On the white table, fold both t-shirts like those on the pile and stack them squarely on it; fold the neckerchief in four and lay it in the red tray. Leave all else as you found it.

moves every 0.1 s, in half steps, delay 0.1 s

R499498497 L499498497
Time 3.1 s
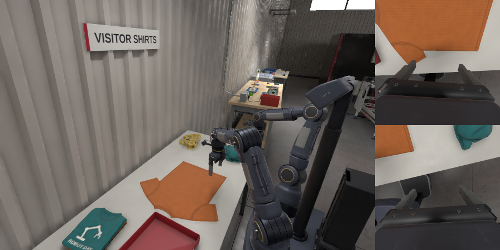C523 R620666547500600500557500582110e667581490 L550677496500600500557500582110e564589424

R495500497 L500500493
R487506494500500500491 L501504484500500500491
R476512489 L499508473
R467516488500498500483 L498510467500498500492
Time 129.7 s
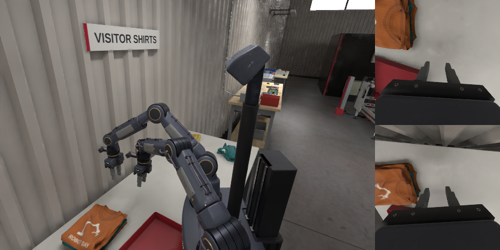C523 R409686483506599489529509595041e471585480 L447686471489599494529509595040e499599417

B498496497
B494490493
B490482487
B486474481
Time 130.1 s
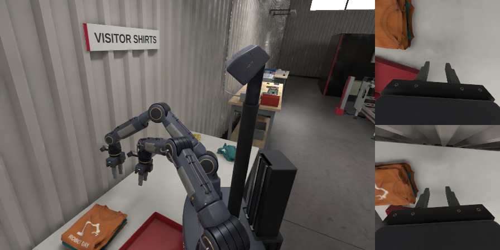C523 R412686489506599489531509595041e475585486 L450686477489599495531509595040e501599422

B482468476
B478462473
B474455468
B472451464
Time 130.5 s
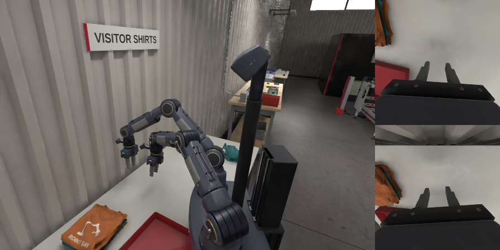C523 R428686517505599488539509592041e490585508 L464686501488599495538509592040e511599442

B469448461
B466443457
B465440455
B464438454
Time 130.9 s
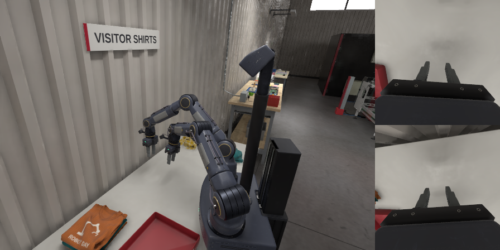C523 R455686555503599488550509586041e515585539 L489686535488599497549509587040e528599471

B462437453
B463438454
B464439455
B466441457
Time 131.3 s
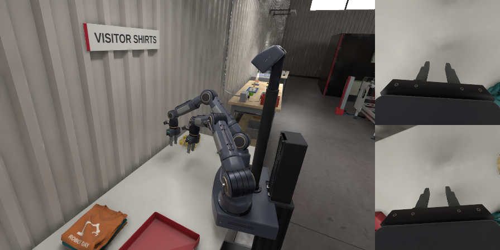C523 R491686594501599487561509579041e548584570 L522686570487599498561509579040e552599500

B467443458
B469448461
B471452464
B475456468
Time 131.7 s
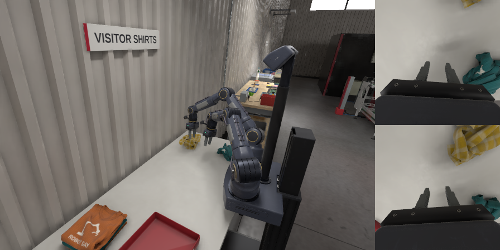C523 R526686623500599487570509571041e580585592 L554686595487599500570509571040e575599523

B479463473
B482468477
B486476482
B491483487
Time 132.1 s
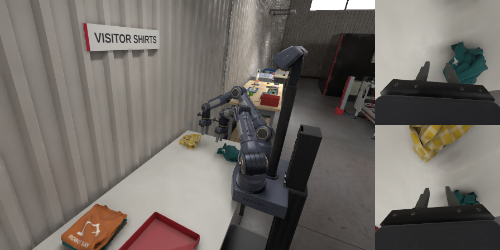C523 R549686639499599487575509566041e600585604 L575686609487599501574509566040e590599535

B495491493
hold
hold
hold
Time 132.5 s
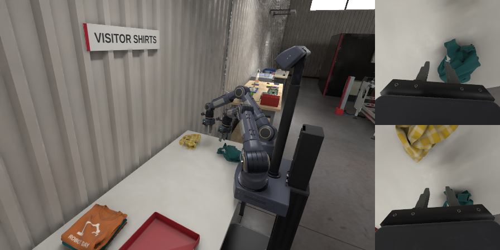C523 R552686641499599488575509565041e603585605 L578686611487599501575509565040e593599537

hold
hold
hold
hold
R506498502499500502500 L498498492
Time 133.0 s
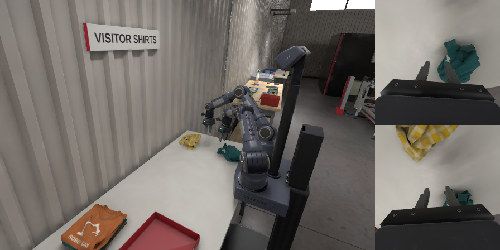C523 R552686641499599487575509565041e604585606 L578686611487599501575509565040e593599537

R514498507498498503500 L497496486503502499500
R523498513497498505500 L496494481503504499500
R528498516496498507500 L495492475503504499500
R534498520496498507500 L493494471504506501500
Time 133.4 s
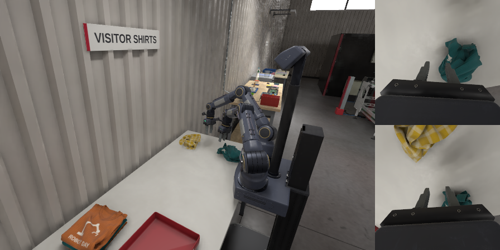C523 R556686643496599485574512566041e607585608 L577685608488599502576508564040e593594535

R539498524496498509500 L491492467506506499505
R544498524495496511500 L491490460506508499500
R549496528492496512500 L488488456506508499500
R552498530491496513500 L488488456506508499500
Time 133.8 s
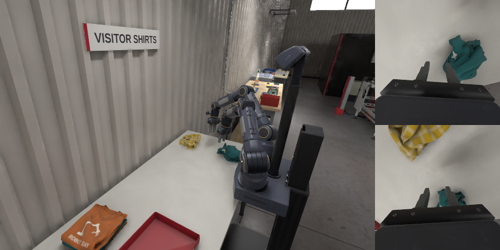C523 R564686649490598482572520567041e615585612 L575684601488599507580505560040e591585528

R554498531491496513500 L485488454508510498508
R552498527491496513500 L488490453508510498500
R552498523491494513500 L486488452507510497500
R550498519491494513500 L488488456506510499500
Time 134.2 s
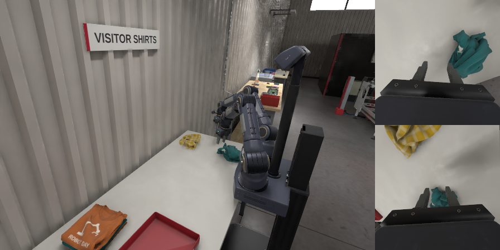C523 R575686656481595474567532567041e624587617 L572682592490599513584501555050e587577520

R545498515491496513500 L488486456507510500505
R543500512490496515500 L487486455507510500500
R539500507491496513500 L487488458507508497500
R538500501489496512500 L488488461507508497500
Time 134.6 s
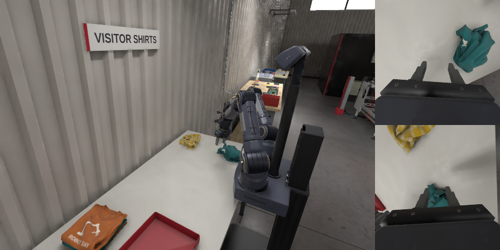C523 R585686659472590467561543567041e631590620 L569679583492598519588498548055e583570511

R535500494488496511500 L488486461506510499505
R534504492487496508500 L489486462507510500500
R534508492486496507500 L489488462508510498500
R533512491484496509500 L488486463511510502500
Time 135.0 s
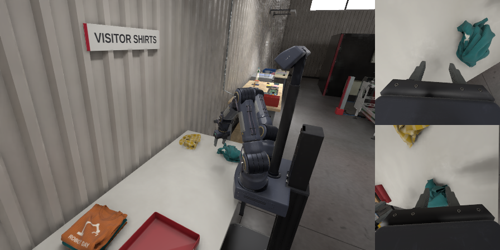C523 R592687659467585458555553564041e636594623 L567677575495597525591494542060e578566503

R534514489484496509500 L490486465514510504505
R537516488486496507500 L492486466516510506500
R537518488486496507500 L490486465517510507500
R533520486486496507500 L489486466517510507500
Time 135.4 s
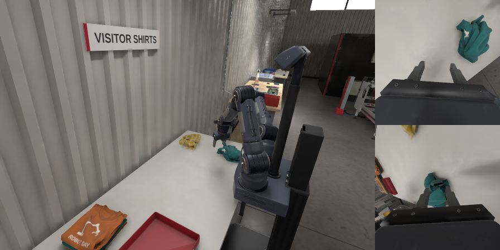C523 R600690657464577448550563559041e640600627 L564674568494593535594493534065e576561493

R532522485486496507500 L491486467516510506504
R530522487484496509500 L491484467516510506500
R529522486484496509500 L489484469517510507500
R527524484486496507500 L491484470517510507500
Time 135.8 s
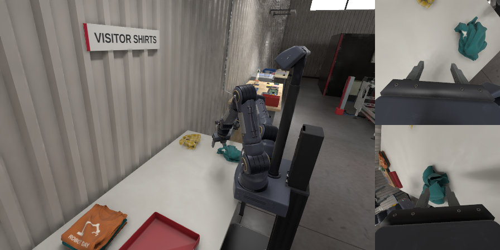C523 R606695655461568438544573553041e644608630 L562671562493588547596494526069e573559483

R524524485486496507494 L491486470516510506505
R522524486486496507500 L491486470514510507500
R519522486487498506500 L493484471516510506500
R513522484488498504500 L492484473516510506500
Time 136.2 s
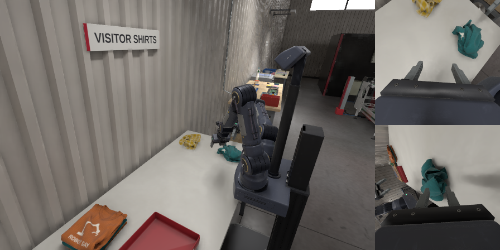C523 R612701652459558430538581545041e646617633 L560668555493581558599496517074e569558473

R508522481489498502500 L491486474516508506500
R503522478492498502500 L494488477514508504500
R502518479494498501500 L496488481511508505500
R498514482494498501500 L497490483509506504500
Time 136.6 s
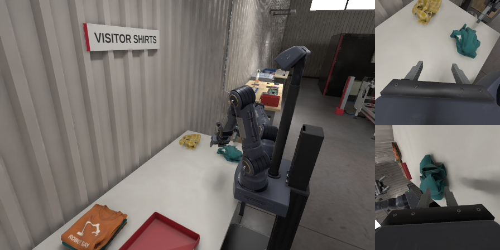C523 R612706649459553426536584540035e646623634 L558665551494575566599498511074e565559465

R498512484 L497490486509504504506
R499510487497500501500 L498494489508504503500
R499506490497500501500 L500496493
R499504494 L499496494
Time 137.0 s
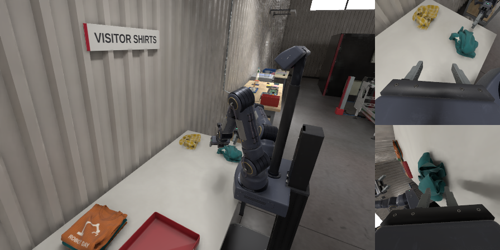C523 R612709646459550424536586538035e646625635 L557664549495571570600500508076e563559461

L501498496502500501500
hold
L501500498
hold
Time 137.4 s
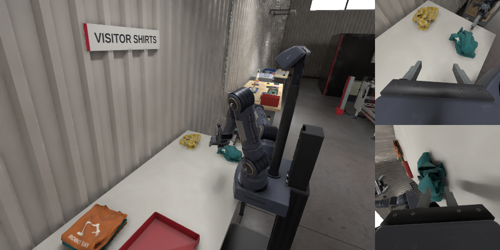C523 R612709646460550423535586537035e646625635 L557664549494570571600500507080e563559461

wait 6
R501500496
R499502494
R500506493 L501500498
R498508492500500500494
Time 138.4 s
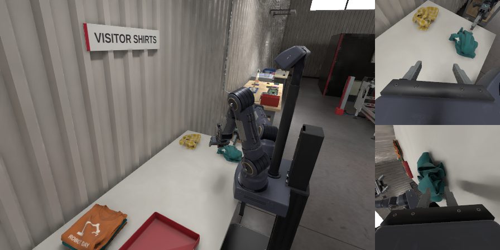C523 R612710645460550424535586537035e646626635 L557664549494570571600500508080e563559461

R498510492
R497510491
R498510489
R496510488
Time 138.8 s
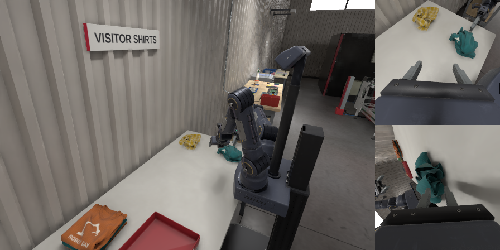C523 R611712644460550423535586537028e645627635 L557664549494570571600500508080e563559461

R496510488500500500495
R496508488
R496508485
R496508485
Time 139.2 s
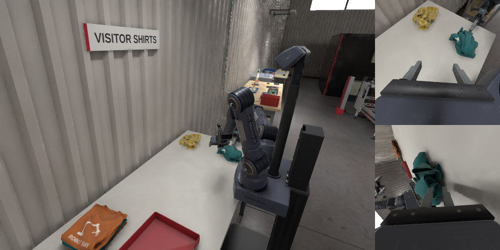C523 R610714642460550423535586537024e645627635 L557664549494570571600500508080e563559461

R494508487
R494506484
R492506483
R493506486
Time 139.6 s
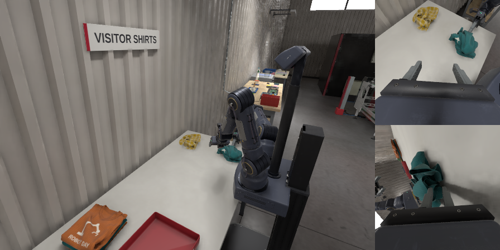C523 R609717639460550423535586537024e645627635 L557664549494570571600500508080e563559461

R494504487
R497502491500500500495
R498498492
R498496492500500500489
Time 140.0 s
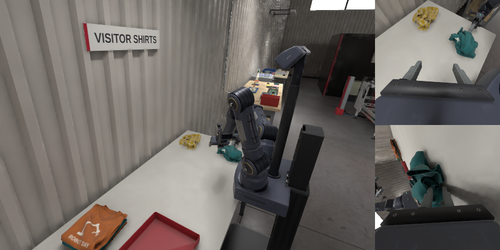C523 R607718637460550423535586537023e644627635 L557664549494570571600500508080e563559461

R496494492
R496496492502500501495
R497496491
R498496492500500500495
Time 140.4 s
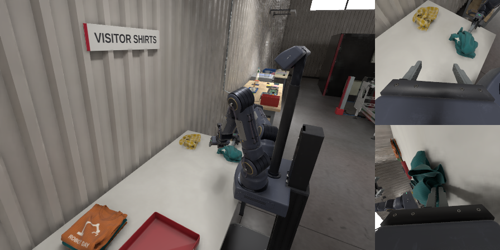C523 R607717635459550423535586537005e644625635 L557664549494570571600500508080e563559461

R497494493
R497494493
R497496493
hold
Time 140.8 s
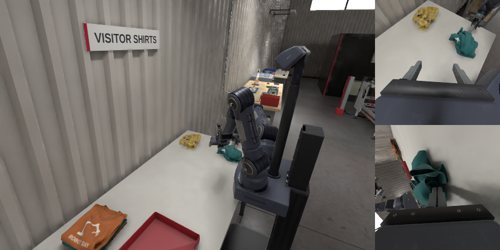C523 R606717634460550423535586537002e644624635 L557664549494570571600500508080e563559461

hold
hold
hold
R506492499503500499500
R508486498504500501500
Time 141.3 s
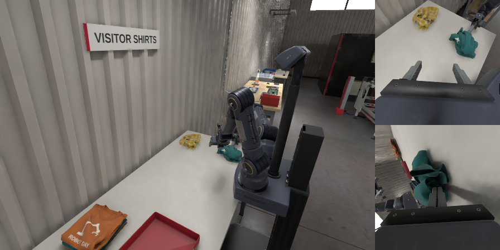C523 R606716634460550424535586538002e644624634 L557664549494570571600500508080e563559461

R514478497507502500500
R517470497509502501500
R518460498512502501500
R515456496513502499500
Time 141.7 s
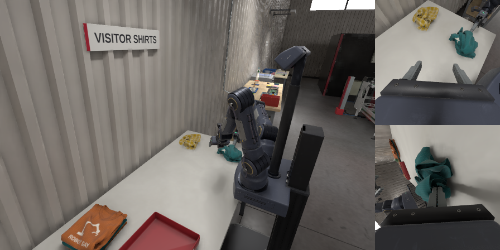C523 R609710634458555428536583543002e647615632 L557664549494570571600500508080e563559461

R511452495513502499500
R506452494513504499500
R501452491511504498500
R498450489512504496500
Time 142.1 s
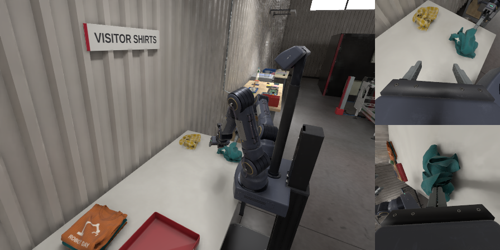C523 R611701633457562434538578549002e649601627 L557664549494570571600500508080e563559461

R496450488512504496500
R496452485511506498500
R496458485509506497500
R494464487508504498500
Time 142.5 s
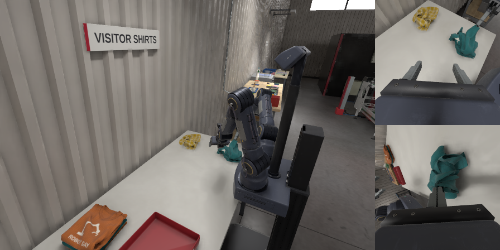C523 R609691631457569441542573554002e650589619 L557664549494570571600500508080e563559461

R493472488506502499500
R495478489506502499500
hold
hold
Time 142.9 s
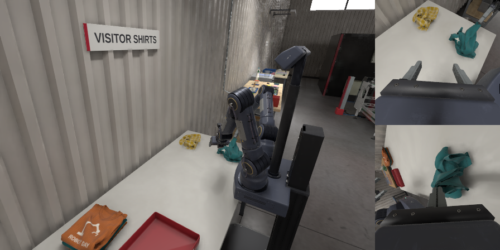C523 R608687629457571445544570556002e650584615 L557664549494570571600500508080e563559461

hold
hold
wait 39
R499490494
R497484493500502500500
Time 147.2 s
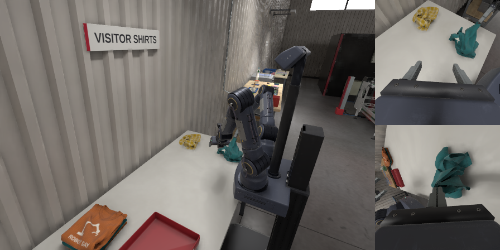C523 R608686629456571445544570556002e650583615 L557664549494570571600500508080e563559461

R497478491501504498500
R495474489501506498500
R493468488501506498500
R493466488501506498500
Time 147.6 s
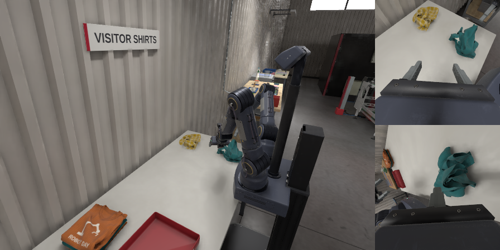C523 R607682628455572446546570555000e650579611 L557664549494570571600500508080e563559461

R497478491
hold
hold
hold
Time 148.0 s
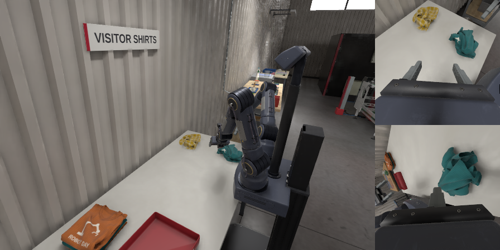C523 R606679627455572448548569554000e650577609 L557664549495570571600500508080e563559461

hold
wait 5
R504498498501504498500
R507498500502508497500
R512498503502512494500
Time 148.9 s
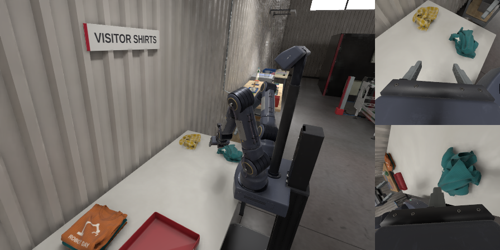C523 R607679627454573449550568553000e650576608 L557664549495570571600500508080e563559461

R514500504503516492510
R517500507504522491508
R522500507505526489500
R523502506503526488500
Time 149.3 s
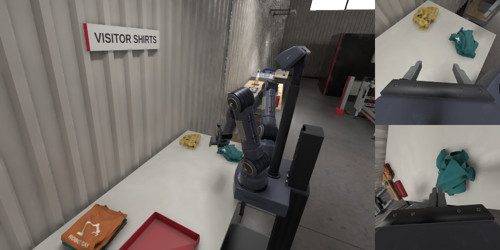C523 R610679629452577458562563546010e651574605 L557664549495570571600500508080e563559461

R522504507503528488500
R519506508503528488500
R520508506504528486505
R518508505504526486500
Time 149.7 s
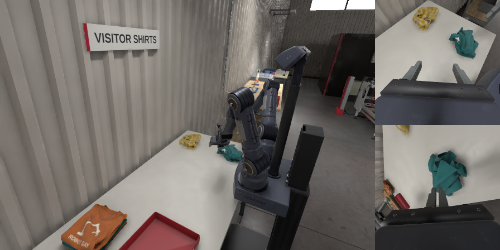C523 R615681631453583470576556533006e652571601 L557664549494570571600500508080e563559461

R518508505506528487511
R516508506506528487500
R515510503503528488500
R513512502503530488500
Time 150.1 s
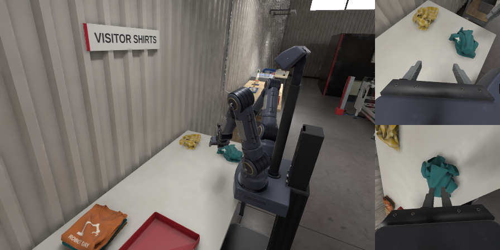C523 R618683632456588482586547518017e652568597 L557664549494570571600500508080e563559461

R512512503504528486506
R512512503504528486500
R511512502504528486500
R507514500506528487500
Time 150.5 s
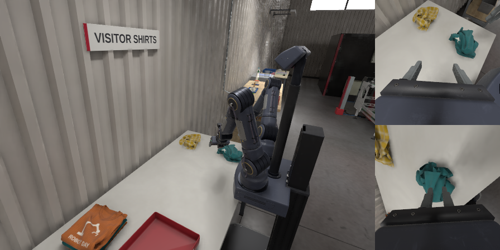C523 R620686633463593495593537498023e651567595 L557664549494570571600500508080e563559461

R507514500506528487500
R507514500503528488500
R504514501503528488500
R503516499503528488500
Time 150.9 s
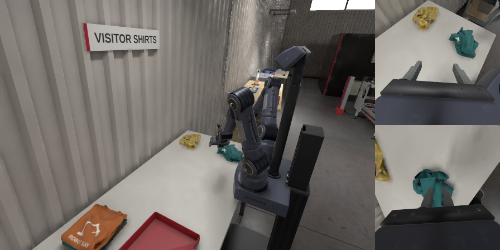C523 R621690634470595503594530481023e649566594 L557664549494570571600500508080e563559461

R502516497502528489500
R502518497501528491500
R501520496497526493500
R498522496496526495500
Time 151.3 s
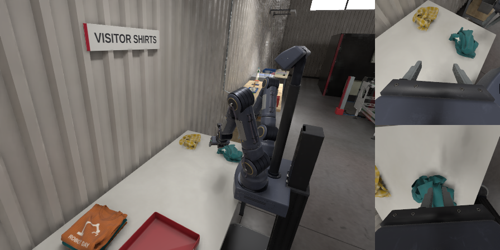C523 R622694634478597508590523462023e646567596 L557664549494570571600500508080e563559461

R499524497497526493500
R499528494497526493500
R499530494498526496500
R499530494498526496500
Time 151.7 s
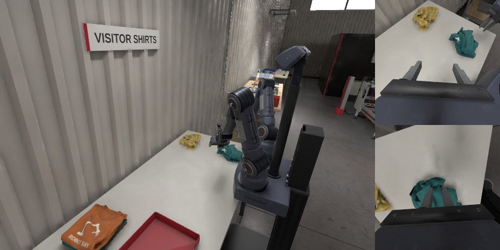C523 R621700633484598510581519445023e640569600 L557664549494570571600500508080e563559461

R497528493497526493500
R497524493499522494500
R497520493499518497509
R499516494498514499500
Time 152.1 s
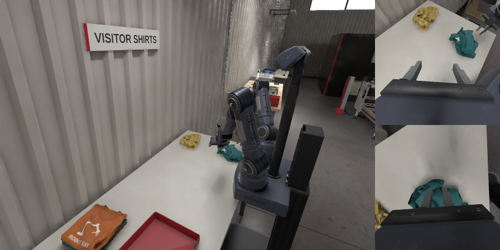C523 R620706632489599511572515432023e634573604 L557664549494570571600500508080e563559461

R499510494498508499500
R499504497
R499500497500502500500
hold
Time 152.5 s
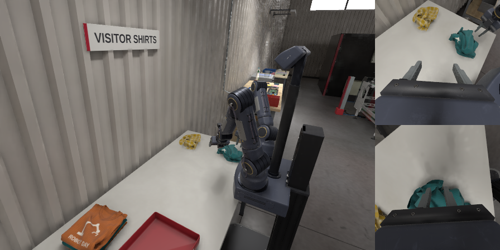C523 R620707632490599510569514429032e632574606 L557664549494570571600500508080e563559461

hold
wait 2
R501502498
R501508498
R501514498
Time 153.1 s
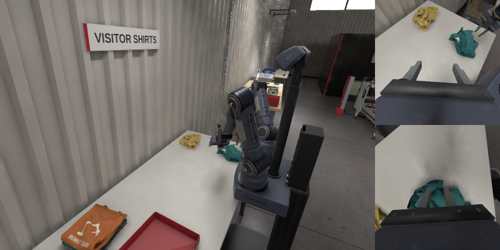C523 R620708632490599510569514429032e632575606 L557664549494570571600500508080e563559461

R501516498
R501518498
R501520498
R500520500
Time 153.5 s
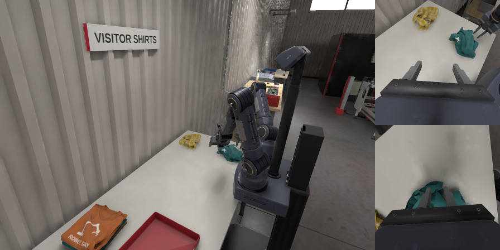C523 R620712632490599510569514429032e632578610 L557664549495570571600500508080e563559461

R500520500
R499518497
R501518498
R501518498501498498500
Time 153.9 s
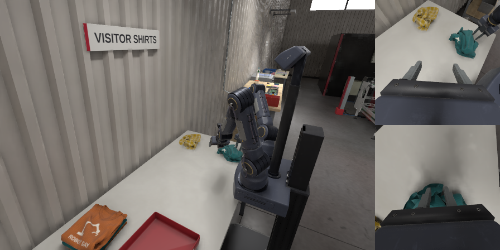C523 R620717632490599510569514429032e633582614 L557664549495570571600500508080e563559461

R501518498501498498504
R498514499500500500500
R500510500
hold
